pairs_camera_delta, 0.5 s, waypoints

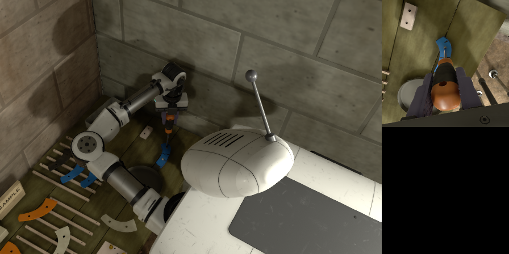R -79 -25 1397, -10 64 76, 98 -5 18, 30. Base. Camera 1237, 9 -65 -76

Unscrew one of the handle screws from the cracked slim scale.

position x=-1 y=+0 z=-1 rotation rx=-1.3 ry=+7.5 rz=+8.6 grip=-9 | base forward=+0 left=+0 turn_left=+0.0
